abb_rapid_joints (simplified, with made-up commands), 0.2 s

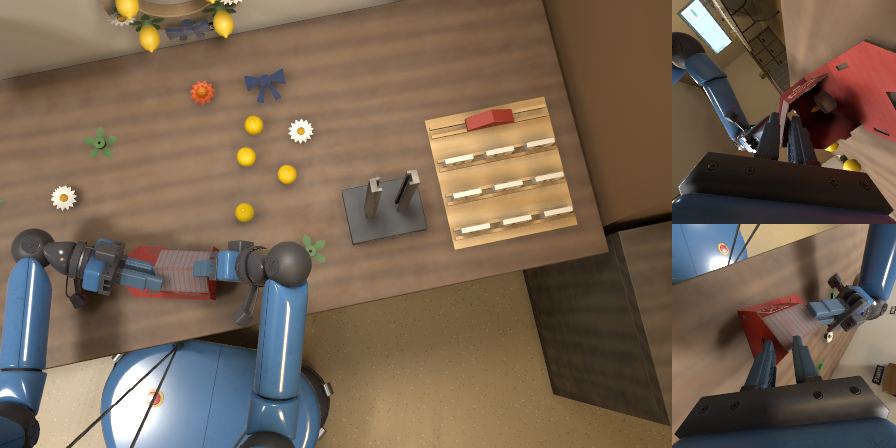R joints -3 -3 109 47 -104 9, 393 -42 102, -9 71 -70, -9 70 71, 26. L joints 10 -7 90 76 -102 -56, 364 51 84, -7 -98 -21, 73 9 -68, 16. Torso joints 646. Base. Camera 313 -299 1410, 15 3 -99, 16 -99 -1
T_ROB_R: MoveAbsJ [-2.8,-3.1,109.2,47.2,-104.2,8.7], v10, fine, tool0;
T_ROB_R: g_MoveTo 26.2;
T_ROB_L: MoveAbsJ [10.1,-6.9,90.1,76.1,-102.2,-55.8], v10, fine, tool0;
T_ROB_L: g_MoveTo 16.3;
Set_torso [646.0];
Set_base [0.0,0.0,0.0];

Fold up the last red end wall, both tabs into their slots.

T_ROB_R: MoveAbsJ [-3.0,-3.1,109.1,46.8,-104.1,8.7], v10, fine, tool0;
T_ROB_R: g_MoveTo 25.8;
T_ROB_L: MoveAbsJ [13.7,-6.5,90.9,74.9,-105.4,-55.4], v150, fine, tool0;
T_ROB_L: g_MoveTo 40.3;
Set_base [0.1,0.0,0.0];
